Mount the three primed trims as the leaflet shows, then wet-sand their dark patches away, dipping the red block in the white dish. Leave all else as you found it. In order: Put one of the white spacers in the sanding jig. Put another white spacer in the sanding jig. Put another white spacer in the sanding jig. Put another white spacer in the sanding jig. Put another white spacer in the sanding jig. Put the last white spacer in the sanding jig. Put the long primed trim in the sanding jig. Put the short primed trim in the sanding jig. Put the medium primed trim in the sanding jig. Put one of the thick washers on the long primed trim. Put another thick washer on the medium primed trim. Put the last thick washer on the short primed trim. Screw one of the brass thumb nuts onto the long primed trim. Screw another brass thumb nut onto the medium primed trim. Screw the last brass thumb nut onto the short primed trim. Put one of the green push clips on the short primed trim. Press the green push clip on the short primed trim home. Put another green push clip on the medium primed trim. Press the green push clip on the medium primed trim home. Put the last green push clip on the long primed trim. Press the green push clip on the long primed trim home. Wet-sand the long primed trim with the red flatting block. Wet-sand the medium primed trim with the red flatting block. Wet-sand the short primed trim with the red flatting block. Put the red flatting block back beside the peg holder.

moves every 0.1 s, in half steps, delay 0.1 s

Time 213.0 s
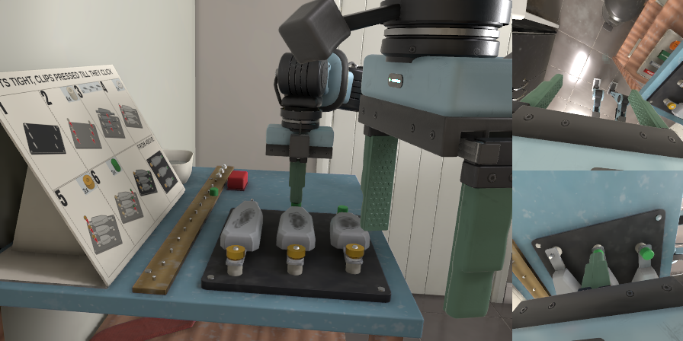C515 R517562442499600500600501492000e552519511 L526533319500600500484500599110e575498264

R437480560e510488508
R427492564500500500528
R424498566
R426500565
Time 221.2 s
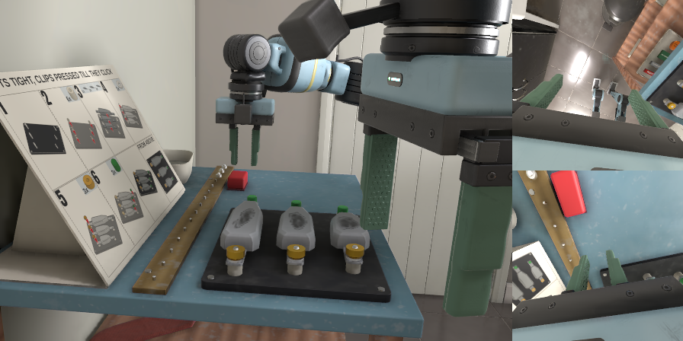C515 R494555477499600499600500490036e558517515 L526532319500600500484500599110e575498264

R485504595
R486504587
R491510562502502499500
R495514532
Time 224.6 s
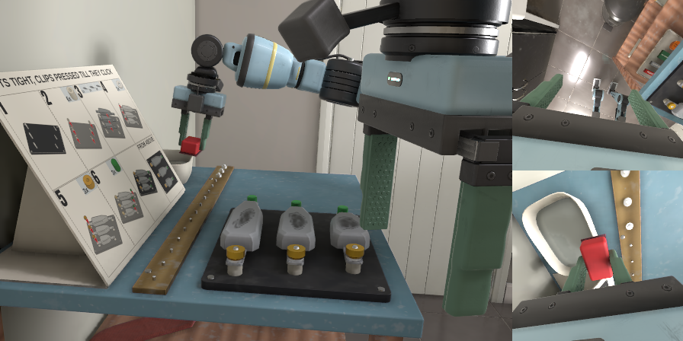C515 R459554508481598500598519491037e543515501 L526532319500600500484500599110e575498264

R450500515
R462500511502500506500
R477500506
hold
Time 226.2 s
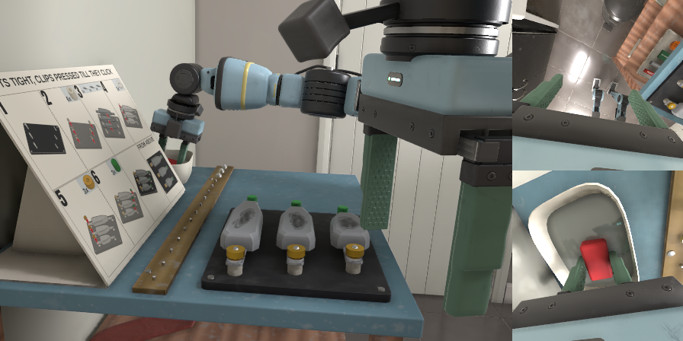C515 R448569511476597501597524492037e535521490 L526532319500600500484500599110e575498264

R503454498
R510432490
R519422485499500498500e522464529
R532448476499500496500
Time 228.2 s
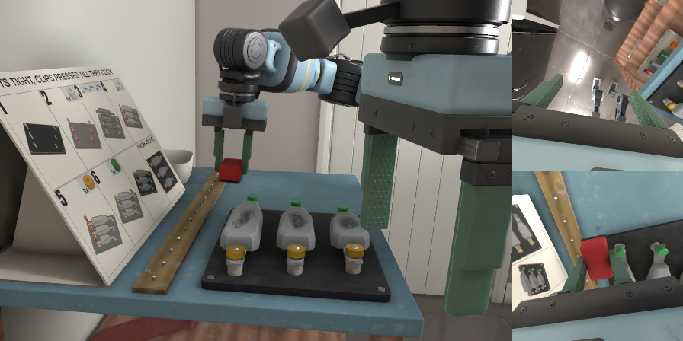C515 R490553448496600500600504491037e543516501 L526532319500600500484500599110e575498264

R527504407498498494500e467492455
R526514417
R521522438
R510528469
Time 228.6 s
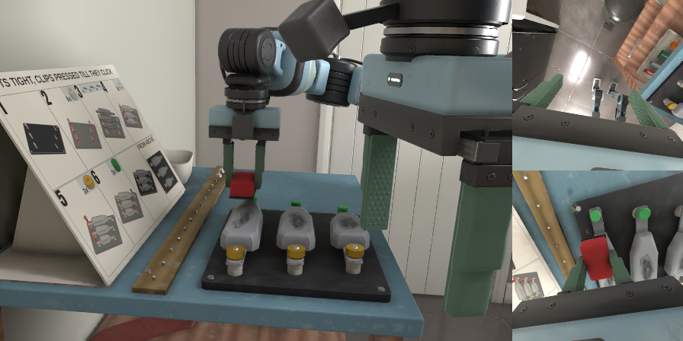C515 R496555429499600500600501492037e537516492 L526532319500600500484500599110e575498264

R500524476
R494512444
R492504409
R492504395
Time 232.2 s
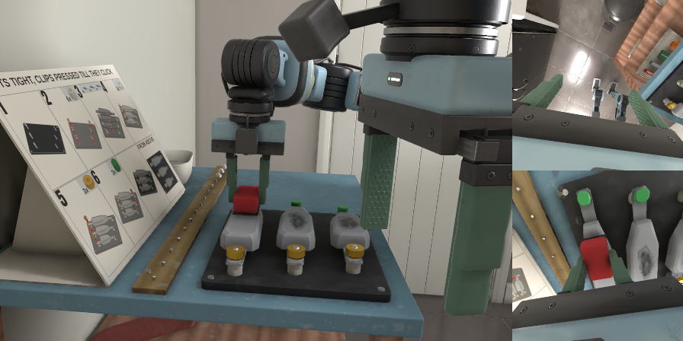C515 R497557426500600499600500492037e536517491 L526532319500600500484500599110e575498264

R441464460e472476441
R435474457e471474433 Le500500500
R443480462
R457486471
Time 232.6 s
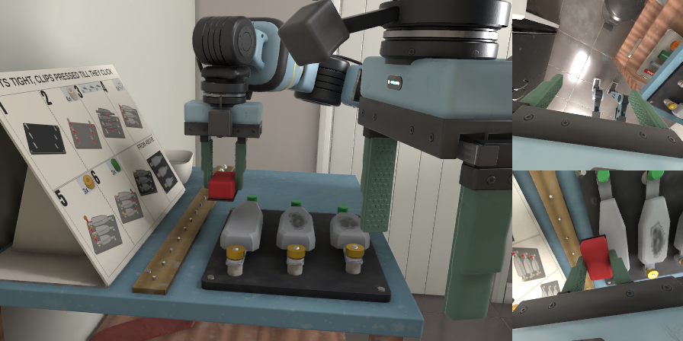C515 R484549417500600499600500492037e530511476 L526532319500600500484500599110e575498264

R474496484
R488498493
hold
hold
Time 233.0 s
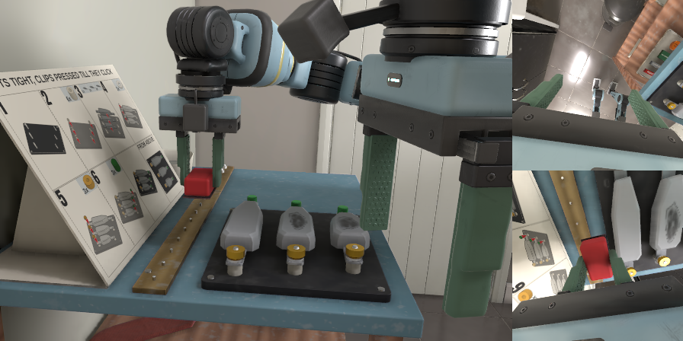C515 R480548414500600499600500492037e528511472 L526532319500600500484500599110e575498264

hold
hold
R499500520
R499502544499500503500
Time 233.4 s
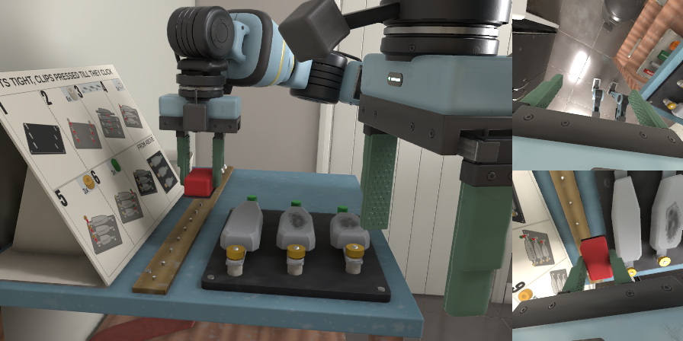C515 R480548414500600499600500492037e529511472 L526532319500600500484500599110e575498264

R498504572501500504500
R498506590501500504500
R497506599501500504500e536504575
R498506600502500506500
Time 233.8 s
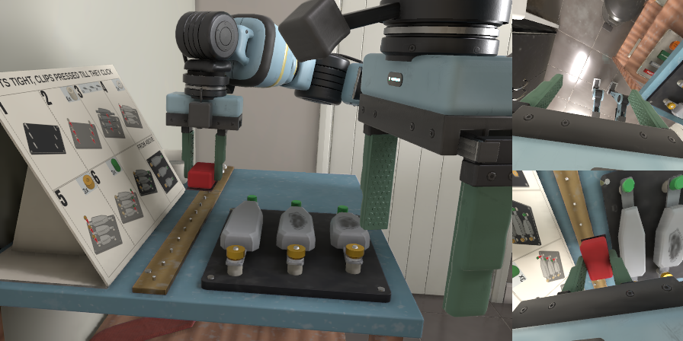C515 R479549429497600500600503492037e533513483 L526532319500600500484500599110e575498264

R498506600500500507500
R496508602500500507500
R495506600502500506500
R495508600502500506500
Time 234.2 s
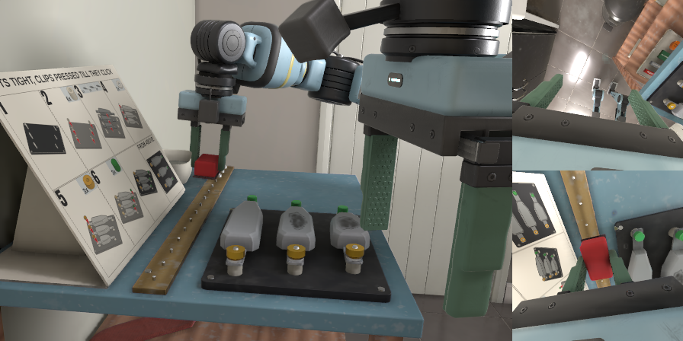C515 R478551454491600500599509492037e543515501 L526532319500600500484500599110e575498264

R491506598500500507500e541502547
R485504599501500509500e536498539
R477504598503500508500
R470506595502500506500
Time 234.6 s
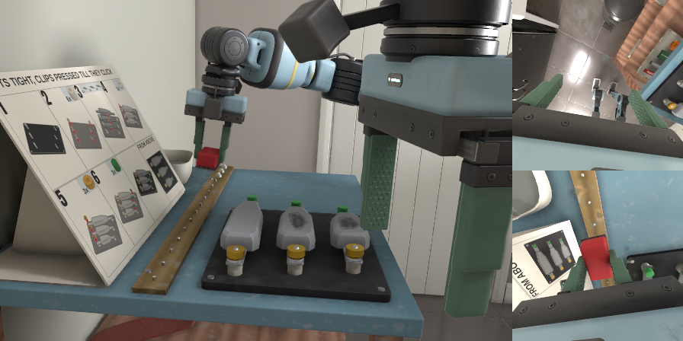C515 R476552476486599500599514492037e551516510 L526533319500600500484500599110e575498264

R461506592500502507500
R450504587501502509500
R440502579503500508500
R434502571502500506500
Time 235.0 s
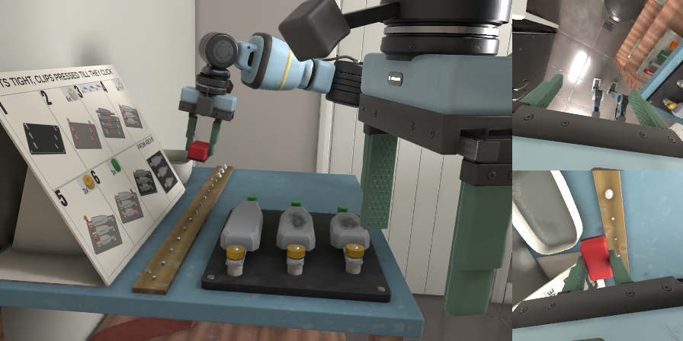C515 R466553496480598501598519492037e550517508 L526532319500600500484500599110e575498264

R439502556502500506500
R446502541
R450500534501500504500
R461500524501500504500
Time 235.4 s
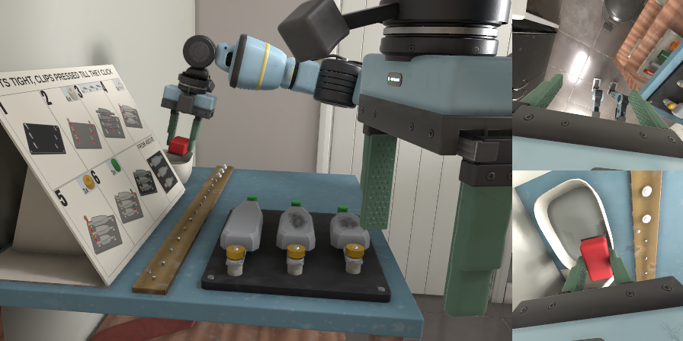C515 R454554507478597501597522492037e540515497 L526532319500600500484500599110e575498264

R469500519
R480498513
hold
hold
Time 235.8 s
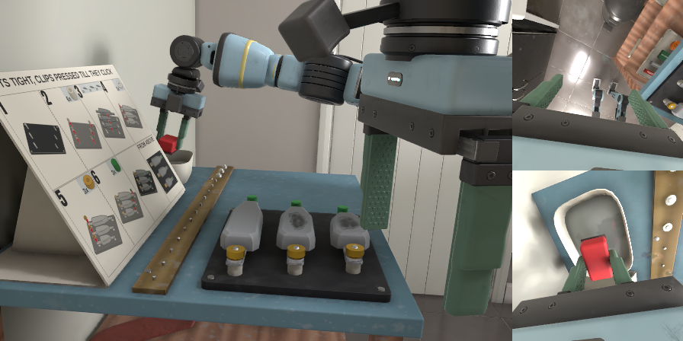C515 R448554511476597500597524492037e533512485 L526532319500600500484500599110e575498264

hold
R499516498
R499534498
R498552501
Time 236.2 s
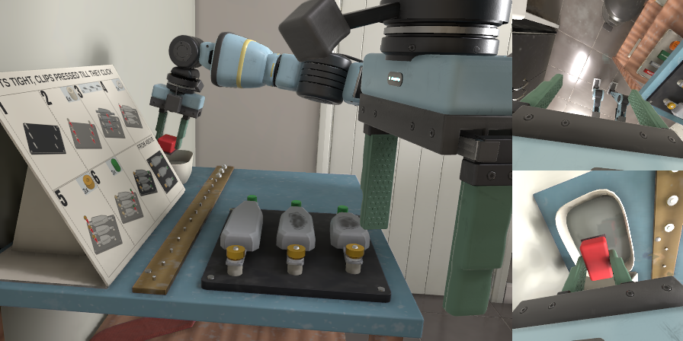C515 R448557511476597501597524492037e534514486 L526532319500600500484500599110e575498264

R498560501
R499552498
R500534500
R502516499
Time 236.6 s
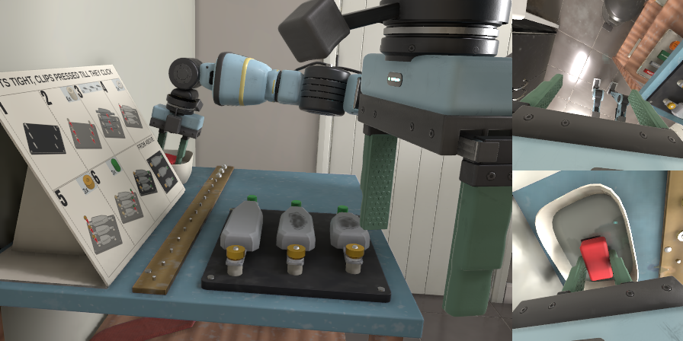C515 R448567511476597501597524492037e535520489 L526532319500600500484500599110e575498264

R502500499
R500478500
R502454499
R509432492e511464517
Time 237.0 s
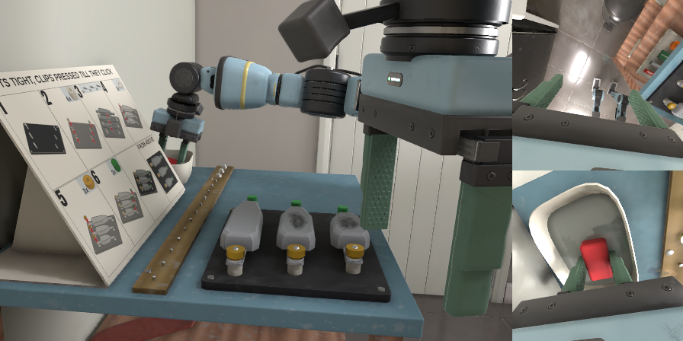C515 R448567511476597501597524492037e535520489 L526532319500600500484500599110e575498264

R519422485
R530448477499500498500
R540482470499500496500
R544498468
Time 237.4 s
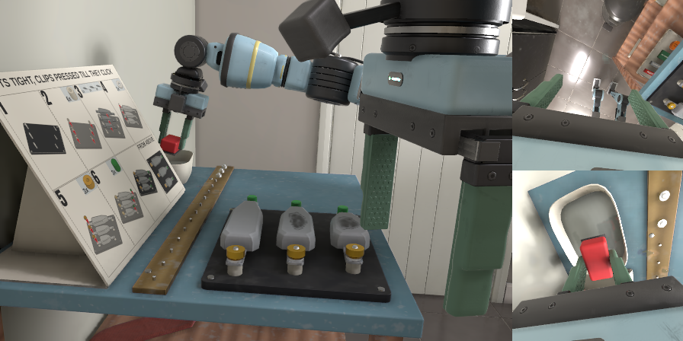C515 R452553508476597501597524492037e540514497 L526532319500600500484500599110e575498264

R549500462498500497500
R563500450498500494500
R574500438498500494500e546500546
R575500432497500492500
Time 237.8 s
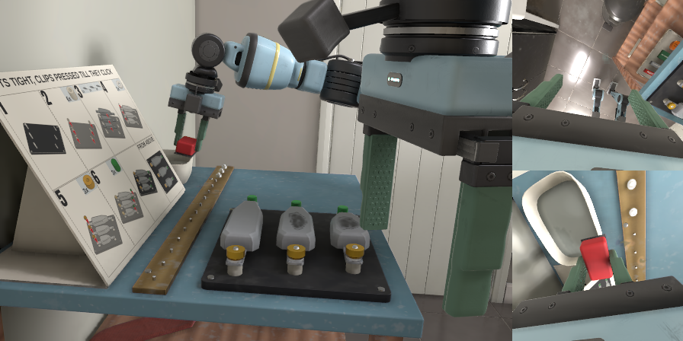C515 R465553498480598502598521492037e552516511 L526532319500600500484500599110e575498264

R572500427499500491500
R567500424499500491500
R562502420499500491500
R559500416499500491500
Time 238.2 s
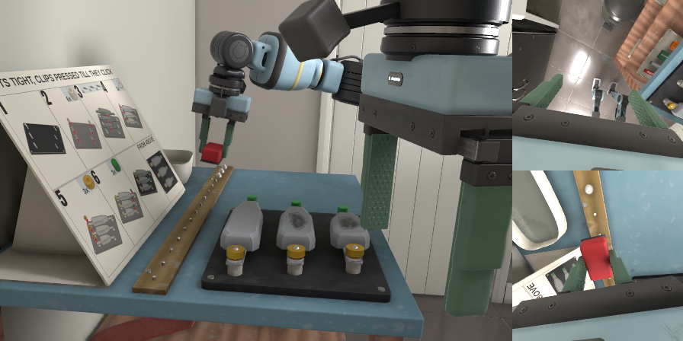C515 R481553482485599501598515492037e557517514 L526532319500600500484500599110e575498264

R558500415497498492500
R554500415497500492500e489494491
R553502414498500489500e483490485
R553500414499500491500
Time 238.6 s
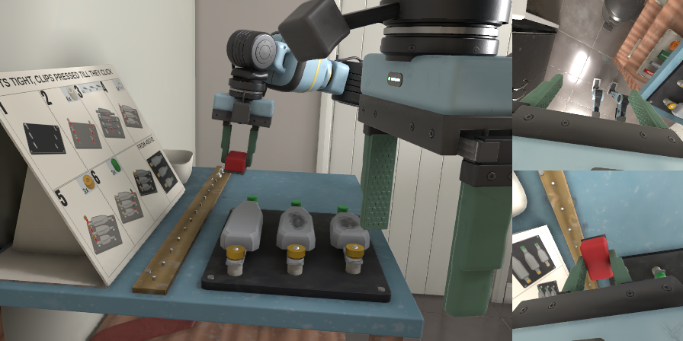C515 R492553466489599501599511492037e556517513 L526532319500600500484500599110e575498264

R553500414499500491500
R553500414
R553500414498500494500
R554500415498500494500
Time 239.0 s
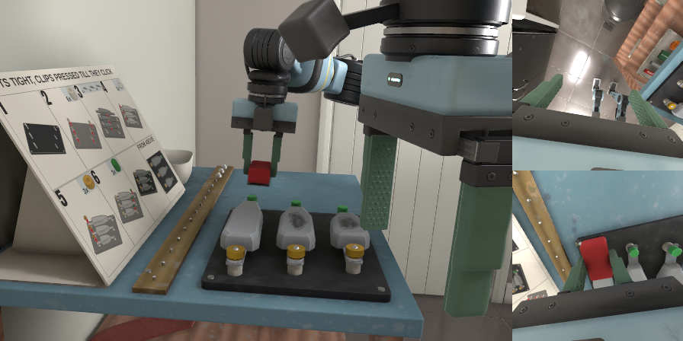C515 R505553445495600500600505492037e548516507 L526532319500600500484500599110e575498264

R550504418498500494500e466490460
R544514426499500496500
R536520442
R520526469
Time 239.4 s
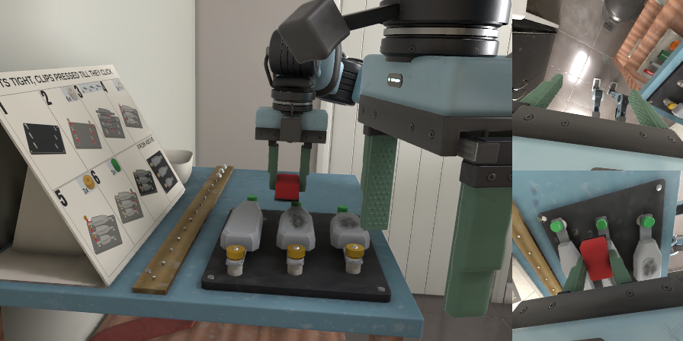C515 R514555429499600500600501492037e543515500 L526533319500600500484500599110e575498264

R504524478
R494514448
R492506414
R491506397e452494412
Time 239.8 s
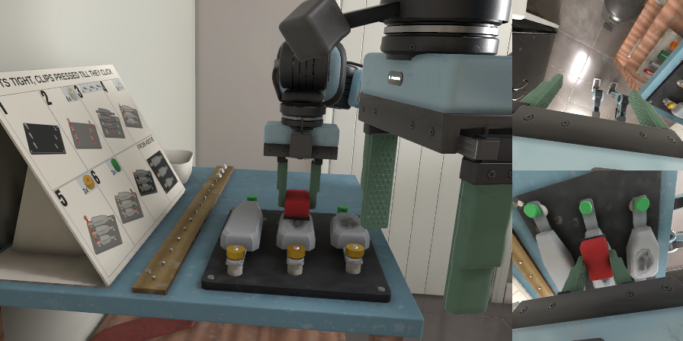C515 R516559421499600500600501491037e538516494 L526532319500600500484500599110e575498264

R493506422e467490430
R500506500
R505506572
R507506606
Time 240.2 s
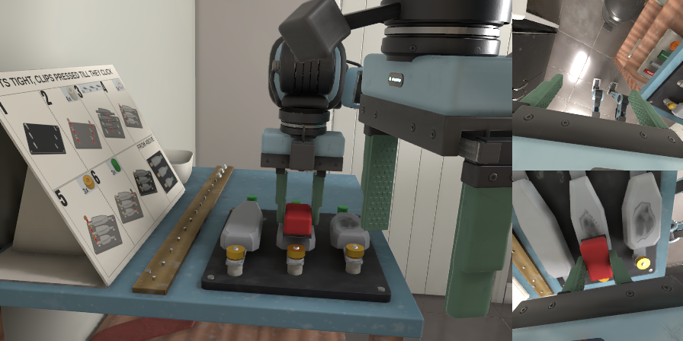C515 R516559410499600500600501492037e534516487 L526533318500600500484500599110e575498264

R506506583
R499506503
R493506430e464494440
R489506399e453492413
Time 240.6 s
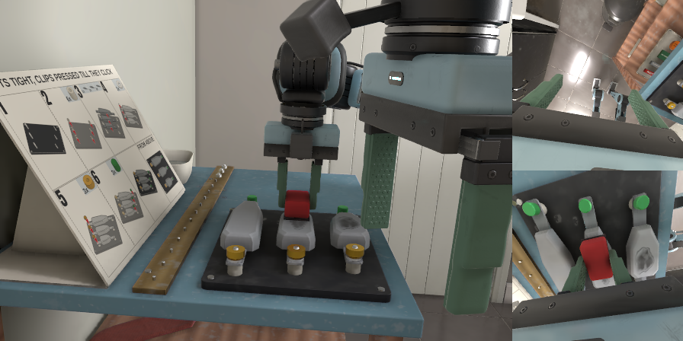C515 R517559421499600500600501491037e538517494 L526532319500600500484500599110e575498264

R493506422e466496429
R501506502e500502500
R506506573e531506564
R506506605e548508588
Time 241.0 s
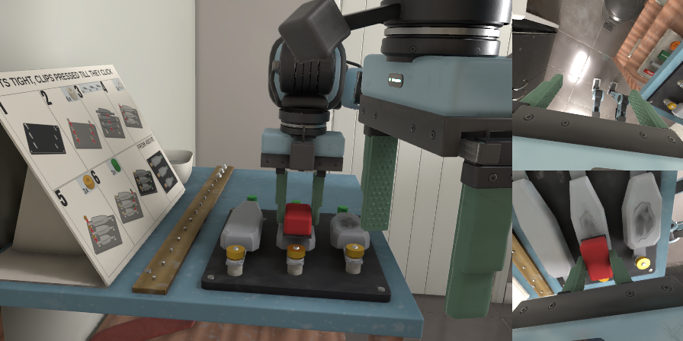C515 R516559407499600500600501492037e532515483 L526533318500600500484500599110e575498264

R504506582
R499506503
R495506431
R491506397
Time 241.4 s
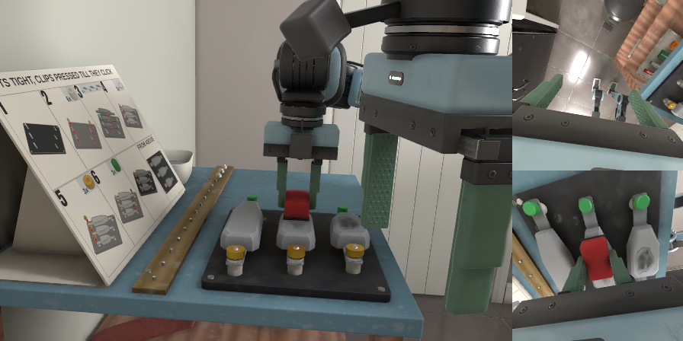C515 R517559421499600500600501491037e538516494 L526532319500600500484500599110e575498264

R492506421e466494429
R498506501e501496502
R504506574e532502565
R508506605
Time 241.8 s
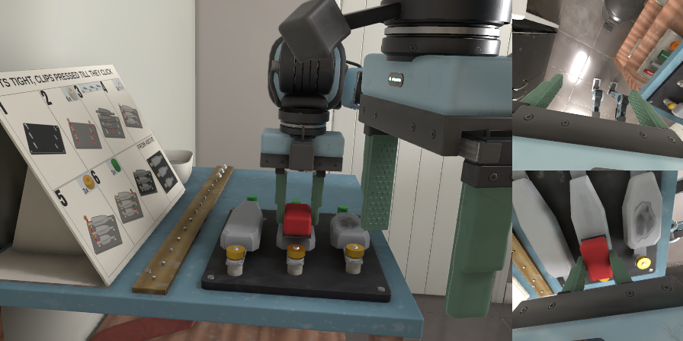C515 R516559410499600500600501492037e534515487 L526532318500600500484500599110e575498264

R507506582
R499506503
R493506430
R489506399
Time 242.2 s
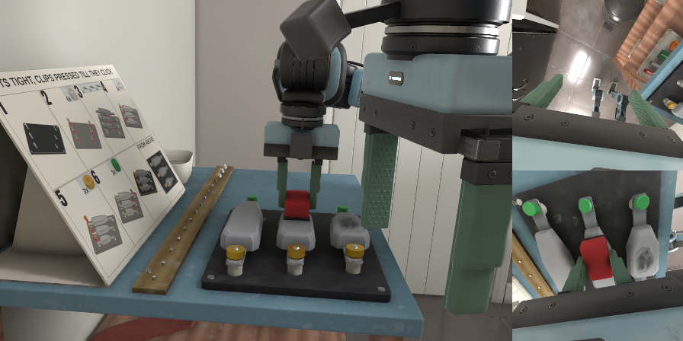C515 R517559421499600500600501491037e538516494 L526532319500600500484500599110e575498264

R492500409e462492419
R495486450e481486455
R489470491e497484488
R467462522e506480508
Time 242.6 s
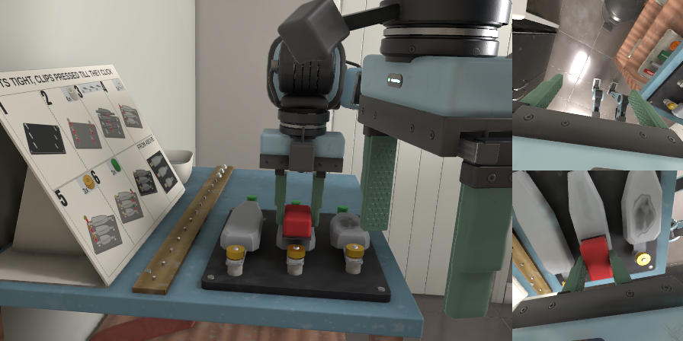C515 R515558403499600500600501492037e530514478 L526533319500600500484500599110e575498264

R448464538
R440470540
R446480534
R460488527
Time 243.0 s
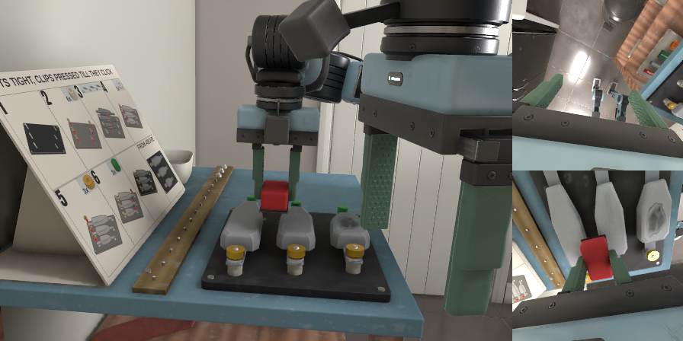C515 R504550410500600500600500492037e532511481 L526532319500600500484500599110e575498264

R475492517
R488496508
hold
hold
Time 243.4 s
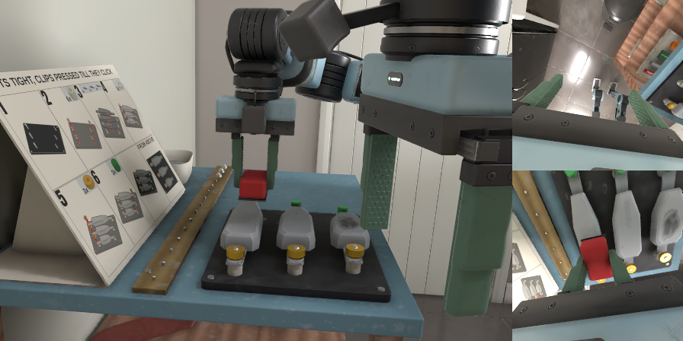C515 R499548414499600500600501492037e532511482 L526532319500600500484500599110e575498264

R495500521
R487502545499500503500
R479506572
R474506590501500504500
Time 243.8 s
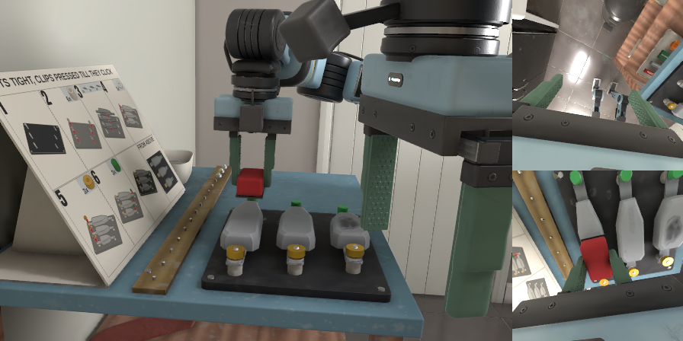C515 R497549420498600499600502492037e535512488 L526532319500600500484500599110e575498264

R471506599502500506500e536506560
R472506601502500506500e539502558
R469506601502500506500e543504556
R469506601500500507500
